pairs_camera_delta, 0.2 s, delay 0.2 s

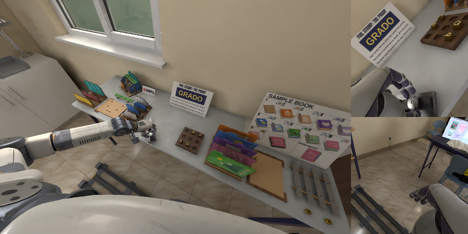R 656 521 179, 38 63 67, -15 76 -63, 96, tips 15 -12 123, 21 106 124, 4 106 125, -13 107 122, -28 104 102. L -156 106 730, 9 58 81, -74 58 -34, 29, tips 15 -25 124, 23 -68 126, 6 -69 125, -10 -40 66, -21 -39 59. Base. Head 10 50. Camera 1426, 0 -64 -77

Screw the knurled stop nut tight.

R: position x=+0 y=+0 z=+0 thumb thumb_x=+0 thumb_y=+0 thumb_z=+0 | L: position x=-1 y=+0 z=+1 rotation rx=+0.7 ry=+0.6 rz=-0.2 grip=-7 thumb thumb_x=+0 thumb_y=-6 thumb_z=+0 index index_x=+0 index_y=+4 index_z=+0 middle middle_x=+0 middle_y=+6 middle_z=+0 ring ring_x=+0 ring_y=+0 ring_z=-1 little little_x=+0 little_y=+0 little_z=+0 | base forward=+0 left=+0 turn_left=+0.0 | head pan=-0.1 tilt=+0.0
